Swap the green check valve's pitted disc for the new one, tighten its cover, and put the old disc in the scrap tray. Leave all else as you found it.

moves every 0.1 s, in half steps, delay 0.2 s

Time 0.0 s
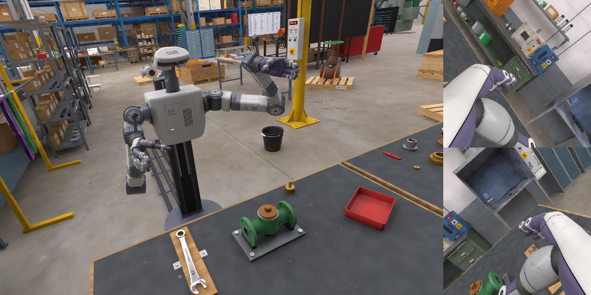C527 R437592424590519462463491408096t515488623i521606624m504606625r487607622l472604602e380664486 L553538473489510401401499511096t515512623i521394624m504394625r487393622l472396602e568600558

hold
R500496500 L500498500
R500488500e500488500 L500488500e500488500
R500476500e499476502 L500476500e500476500
R500464500e497464503 L500464500e500462503
R499456502e501456498 L499454502e500456500
R500444500e505448488 L500444500e499448492
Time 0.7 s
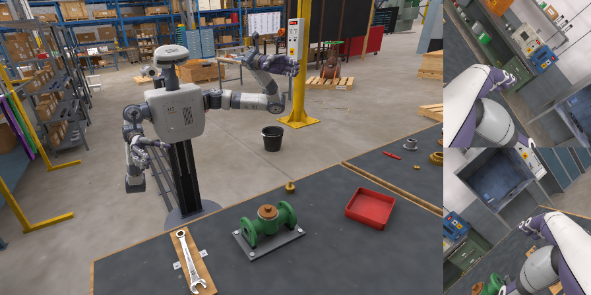C527 R438589424590519462463491408096t515488623i521606624m504606625r487607622l472604602e380661486 L553535473489510401401499511096t515512623i521394624m504394625r487393622l472396602e568598558

R500448500e504450493 L500448500e498452493
R500450500e501452496 L500452500e500452497
R500454500e500454500 L500454500e500454500
R500452500e500454500 L500452500e500454500
R500456500e500454500 L500454500e500454500
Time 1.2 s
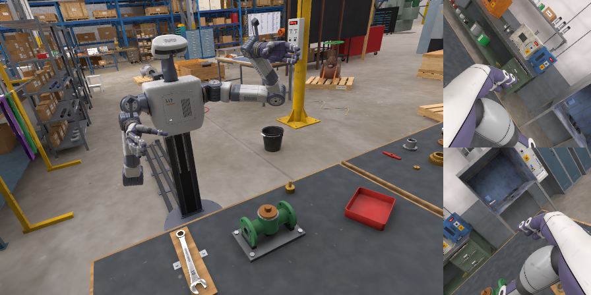C527 R437575424590519462463491408096t515488623i521606624m504606625r487607622l472604602e381647484 L553521473489510401401499511096t515512623i521394624m504394625r487393622l472396602e568583557

R500458500e499458502 L500458500e500456503
R500458500e500458500 L500458500e500456500
R500458500e500458503 L500460500e500458500
R500458500e500456503 L500458500e500458500
R500454500e500454500 L500454500e500454500
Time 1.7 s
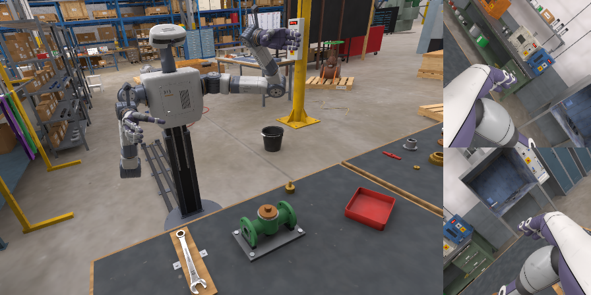C527 R437564424590519462463491408096t515488623i521606624m504606625r487607622l472604602e381636484 L553510473489510401401499511096t515512623i521394624m504394625r487393622l472396602e568572557

R500456500e499456502 L500454500e500454500
R500456500e499456502 L500456500e500456500
R500458500e499456502 L500458500e500456500
R500456500e500456500 L500456500e500456500
R500458500e500458503 L500458500e500456503
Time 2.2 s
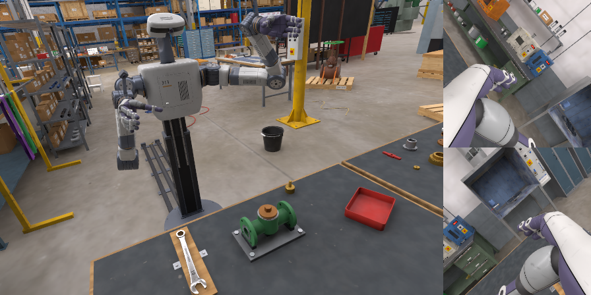C527 R437554424590519462463491408096t515488623i521606624m504606625r487607622l472604602e381627484 L553500473489510401401499511096t515512623i521394624m504394625r487393622l472396602e568563557

R500466500e497462510 L500466500e501462508
R500478500e495474512 L500478500e501474508
hold
hold
hold
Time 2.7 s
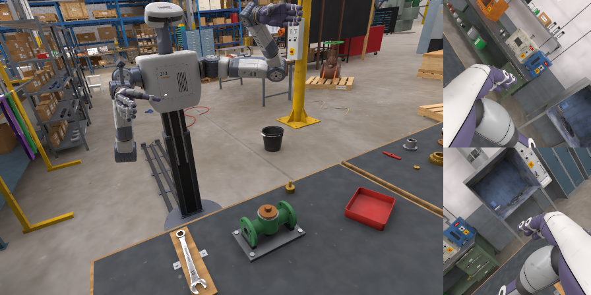C527 R437546424590519462463491408096t515488623i521606624m504606625r487607622l472604602e380617486 L553492473489510401401499511096t515512623i521394624m504394625r487393622l472396602e568553558

hold
hold
hold
B504500498
B514500493
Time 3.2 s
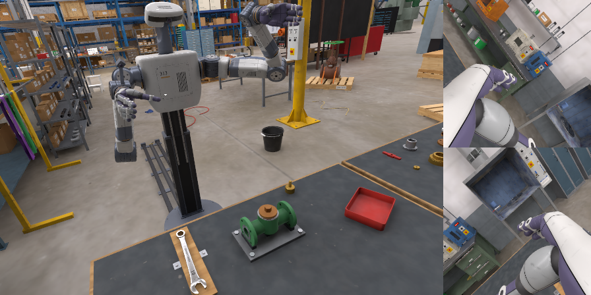C527 R438546424590519462463491408096t515488623i521606624m504606625r487607622l472604602e380617486 L553492473489510401401499511096t515512623i521394624m504394625r487393622l472396602e568553558

B528501487
B541502481
B551502476
B557503472
B559505471
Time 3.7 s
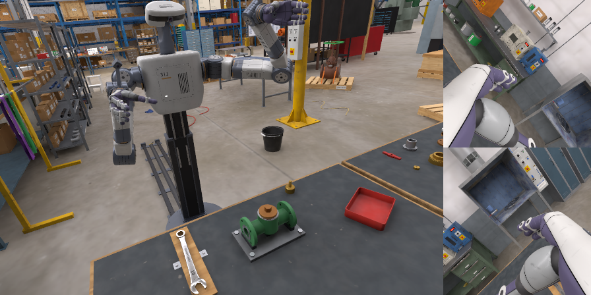C527 R436545409588519457458490410096t515488623i521606624m504606625r487607622l472604602e383617473 L554492451484510402401499516096t515512623i521394624m504394625r487393622l472396602e574553535

B558506472
B553507474
B546507477
B535505483
B522504490
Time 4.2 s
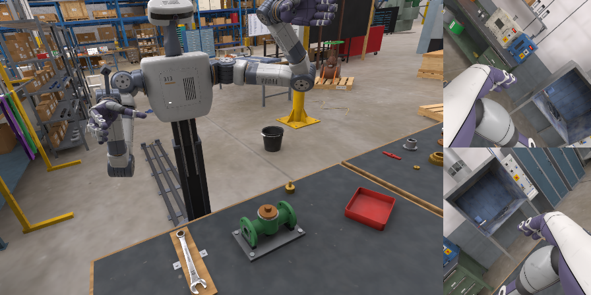C527 R435546380583519448449491415096t515488623i521606624m504606625r487607622l472604602e388617451 L556492410474510404404499526096t515512623i521394624m504394625r487393622l472396602e585553492

B508502496
hold
hold
hold
hold
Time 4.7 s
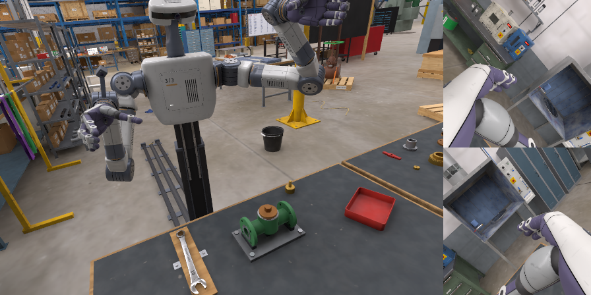C527 R434545377582519446447490416096t515488623i521606624m504606625r487607622l472604602e388617447 L556491405472510405404499528096t515512623i521394624m504394625r487393622l472396602e586553485

hold
hold
hold
hold
hold
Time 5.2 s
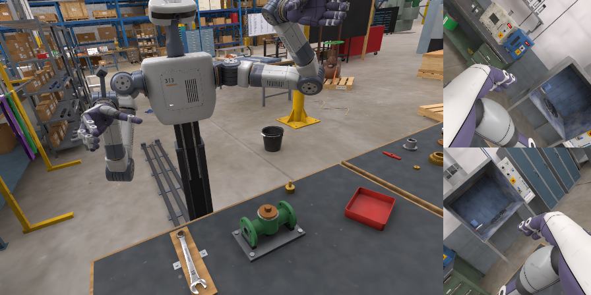C527 R434546376582519446447491416096t515488623i521606624m504606625r487607622l472604602e389617447 L556492404472510405404499528096t515512623i521394624m504394625r487393622l472396602e586553485

hold
hold
Li499500500m500507500r500502500
Li497500500m500533494r500520501l501508504
Li495500500m501555473r501551487l503537506
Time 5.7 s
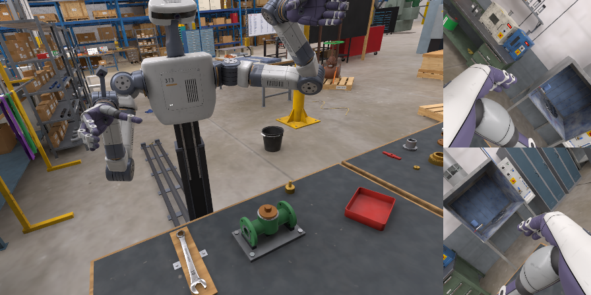C527 R434546376582519446447491416096t515488623i521606624m504606625r487607622l472604602e389617447 L556492404472510405404499528096t515512623i521394624m504396625r487394622l472396602e586553485

Lm502549457r502561457l507561486
Li497500500m502525462r502539448l506551460
Lm501507480r502513465l504524457
Lm500502493r501501489l500504474
Lm500501495r500500498l500499489
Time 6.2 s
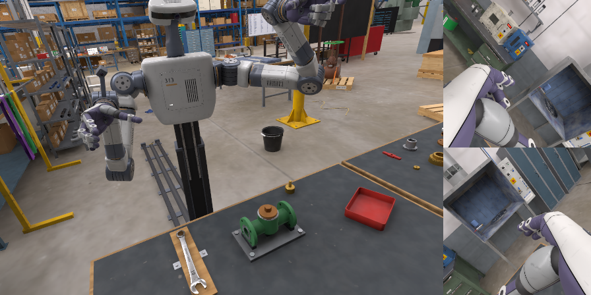C527 R434546376582519446447491416096t515488623i521606624m504606625r487607622l472604602e389617447 L556492404472510405404499528072t515512623i515395624m506456580r490460572l479462571e586553485

Lm500500496r500499496
Rr500499500 Lr500500498
Ri501500500m501500500r500480501l501492504 Lr500500498
Ri502500500m502500500r501448487l503463506 Lr500500499
Ri502500500r502439457l507439486
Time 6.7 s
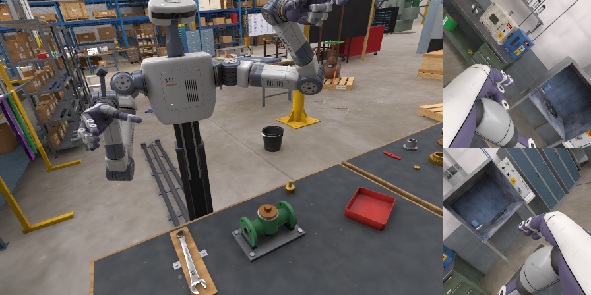C527 R434546376582519446447491416096t515488623i521606624m504606625r487605622l472604602e389617447 L556492404472510405404499528072t515512623i515395624m506456574r490460568l479461560e586553485

Rr502461448l506449460 Lr500500499
Rr502488463l504476457
Rr501499489l500497473
Rr500500498l500501490
R501504498500498500500t500505501i500493501m500494500r500500497l500501496 L498504499501502498500t500495501i500509501
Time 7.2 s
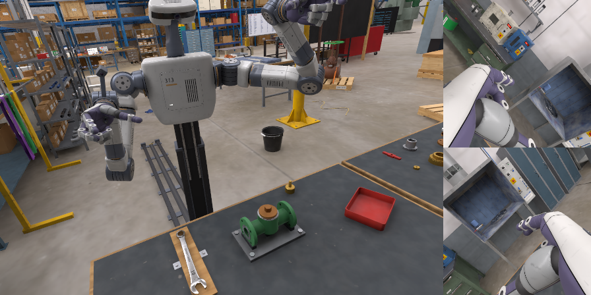C527 R434546376582519446447491416096t515488623i523606624m506606625r490540569l479538564e389617447 L556492404472510405404499528072t515512623i515395624m506456574r490460566l479461560e586553485

R506524497500492496500t500512501i500485501m500488500 L487518495500506491500t500488501i500516501
R514548492502484492500t500514501i500486501m500488500 L475538488503512483500t500486501i500515501
R518570489503476490500t500513500i501489500m500488500 L461556483503520474500t500487500i500513500
R521580487506472490500t500512500i501489500m500488500 L456566480504524468500t500488500i500513500
R519594486509466489500t500513500i500490500m500488500 L446580477505528462500t500487500i500510500
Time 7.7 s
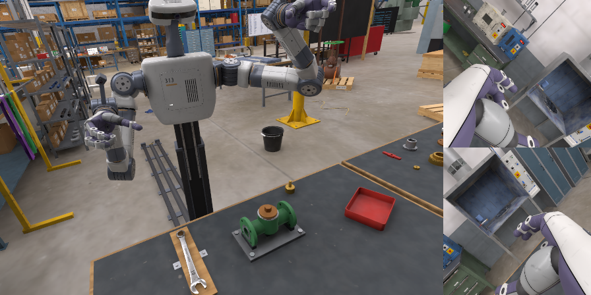C527 R436552375587516453453493412076t515501624i523590626m506594625r490540566l479539560e387620452 L553497402467514406406506534050t515499624i515412625m506456574r490460566l479461560e587556487

R519602486513462489500t500512500i500489500m500488500 L441588474505530459500t500489500i500505500e506528542
R512606486521462491500t500511500i500488500m501488500 L435594473504532456500t500495500i500506500l500500499e505524540
R507600488529464493500t500509500i500494500m501489500 L432596474505534455500t501481497i502522496m500500497r500500497l500500498
R501590489536466497500t500503500i500495500m500495500 L430598477503534454500t500497500i500505500m501500500r500500499l501500500
R496578491538468501500t500503500m500496500 L431598480503534454500t499503501i499493501m500500501r500500501l500500501
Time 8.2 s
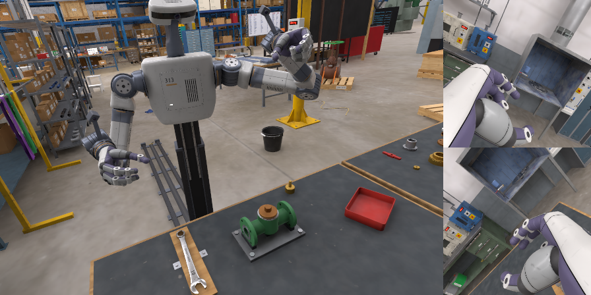C527 R441578373598512486485510402036t515521624i524572626m507572625r490540566l479539560e373622465 L536521396452533419428537558021t515480624i516431625m506457573r490460565l479461559e588564497

R491564495543474506500t500502499i500497499m500498499l500500499 L430598482501532453500t499508501l500500501
R488554498546478508500t501515497i499492498m500492498r500501498l500500498 L429598483501532453500
R486544497547484510500t500505499i499497499m500497499r500500499l500500499 L424598488501532453500e493514487
R486540497549488511500t501512497i499494499m499494498r500500498l501500498 L424598492500530454500e492510482
R487538499549492514500t499494502i501504501m500504501r500500501l501500501 L425598495499530453500
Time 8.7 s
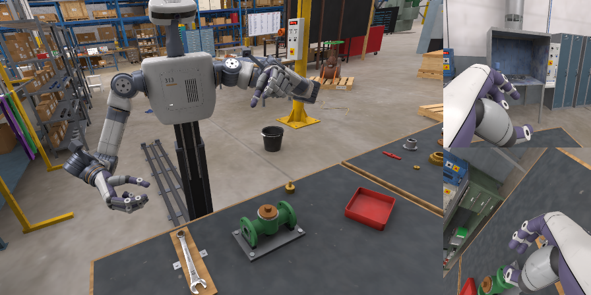C527 R439594372598515513504546411019t516531623i523565624m506565624r490540565l478540559e365616458 L518547392449555434467558574027t515482624i515424626m506457574r490460566l479461560e587570497

R490536501549494514500t499493502 L423598498498530451500
R493534501549498514500 L421598502498530451500
R496534500549502514500 L419598505498528451500
R497534501550504517500 L418600507498528451500
R499534502549506516500 L417600509499528449500
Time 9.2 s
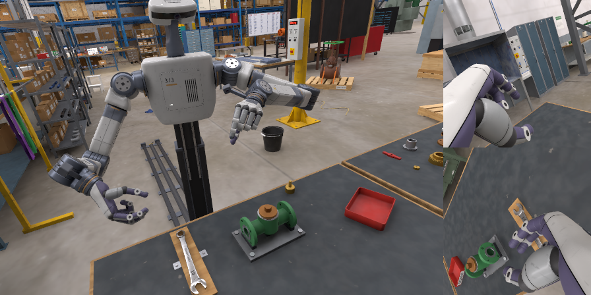C527 R436604373596518523500579439028t515525624i524568625m506569625r490540566l479539560e362609448 L499572393461573444512564576027t515483624i515424626m506457574r490460566l479461560e583574489

R501536503549508514500 L416600510499528449500
R503536502549512514500 L415600512499528449500e462514437
R505536503547512515500 L416598515500528452500e456512434
R506538501547514515500 L415598517498528451500e447514431
R508538502547514515500 L413600516498528451500
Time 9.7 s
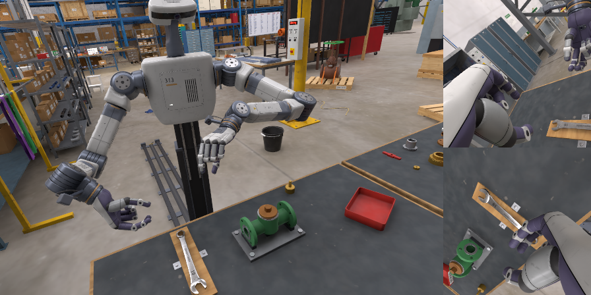C527 R437612373595520523486596478028t515525624i524568625m506569625r490540566l479539560e365606441 L479598396484585450555550567027t515483624i515424626m506457574r490460566l479461560e573579474

R508536502545516514500 L413598516498528451500
R510536503542516512500 L417596518500526452500
R508534502539516513500e512490484 L422588516499524456500
R508530502535516511500e503484483 L429580516499522461500
R508526502531514510500e503488486 L438570513499520465500
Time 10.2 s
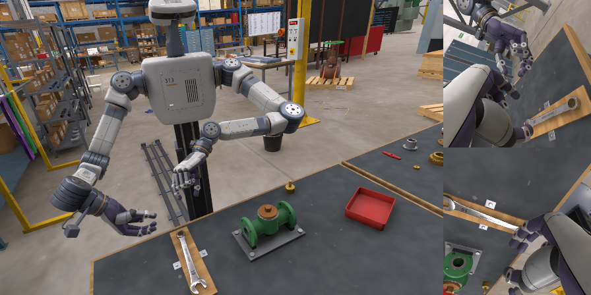C527 R439622374596522518475595517028t515525624i524568625m506569625r490540566l479539560e370604437 L459622400508586449584521550027t515483624i515424626m506457574r490460566l479461560e555584458

R506524501526512507500 L448560510499516469500
R506518501522510505500 L461548508499512477500
R504512500 L476528505501508487500
hold
hold
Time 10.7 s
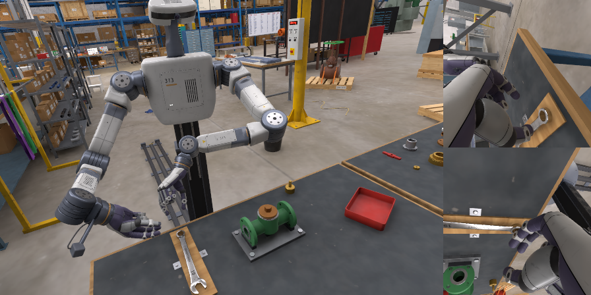C527 R440627374596524514472587540028t515525624i524568625m506569625r490540566l479539560e372603434 L448636402522582447592500538027t515483624i515424626m506457574r490460566l479461560e541586450

hold
L504516489
L508534477e501504503
L511544472
L511542472
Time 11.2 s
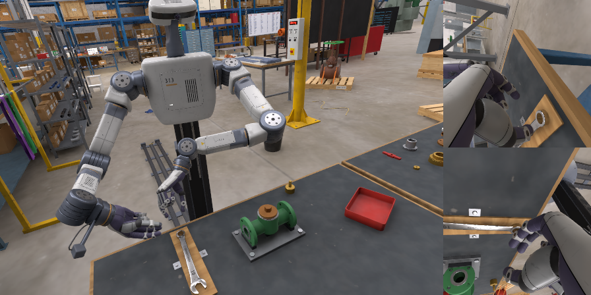C527 R440627374596524514472588539028t515525624i524568625m506569625r490540566l479539560e372603434 L448639400522582447593500538027t515483624i515424626m506457574r490460566l479461560e540587450

L512540475
L511536476
L509532480499500502500
L507528483
L506524485
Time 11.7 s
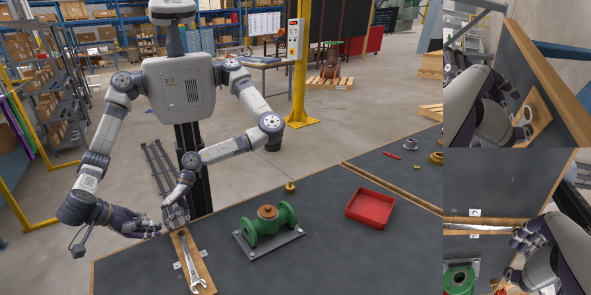C527 R440627374596524514472588539028t515525624i524568625m506569625r490540566l479539560e372603434 L451648394522582447593500538027t515483624i515424626m506457574r490460566l479461560e540589451

L504518489
L502512492
hold
hold
hold
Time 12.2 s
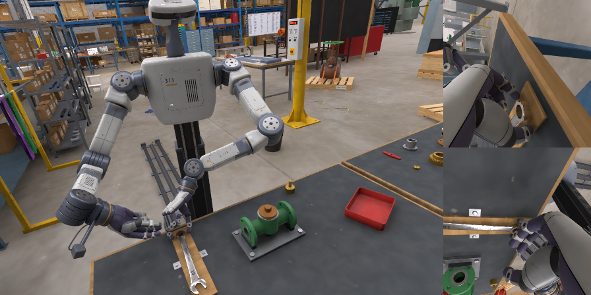C527 R440627374596524514472588539028t515525624i524568625m506569625r490540566l479539560e372603434 L451652391521582447593501538027t515483624i515425625m506457574r490460566l479461560e539591452

Lt500495500i500505500
hold
Lt500499500i500506500
Li501507500
Li501507500
Li501508500
Li501509499
Li501510499
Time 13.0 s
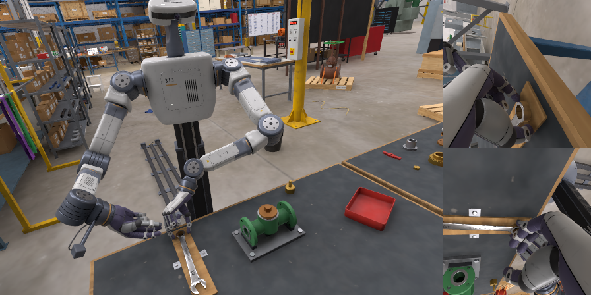C527 R440627374596524514472588539028t515525624i524568625m506569625r490540566l479539560e372603434 L451652391521582446593501538025t515483625i514429626m506457574r490460566l479461560e539591452

Li501509499
hold
L504504500i501508499
Li501508500
hold
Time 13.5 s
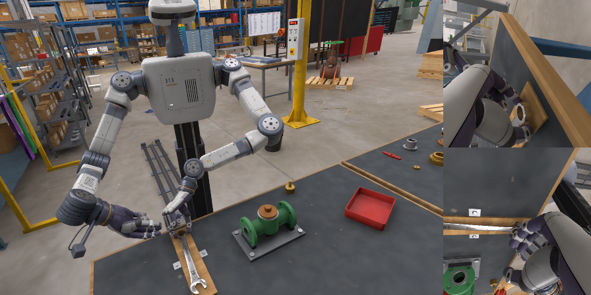C527 R440627374596524514472588539028t515525624i524568625m506569625r490540566l479539560e372603434 L451652391521582446593501538021t515483625i515437626m506457574r490460566l479461560e539591452

Lt501491499i502509497r500500499
Lt502478496i504522491m500500497r500500497l500500498
Lt503468491i506530485l501500497
L504504500t503467489i506532483m500500497r500500497
L508496502501502498500t503467489i507533483m500500497r500500497l501499497
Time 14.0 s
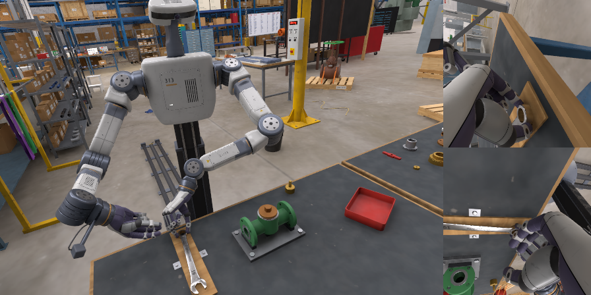C527 R440627374596524514472588539028t515525624i524568625m506569625r490540566l479539560e372603434 L451652391521582446593501538015t515479624i516442626m506456573r490460564l478461558e539591452

L510486506501506498500i506532484m500500497r500500497
L512472507500508500500t503471491i506529486m500500497r500500497l500500498
R502500501 L513464510502508501500t502480495i504522491m500500497r500500497l500500498
R510508503 L516458513503510499500t501485497i503517494m500500497l500500498e530458492
R520518505 L515454515503512499500t502482496i504520492m500500497r500499497l500499498e533452491
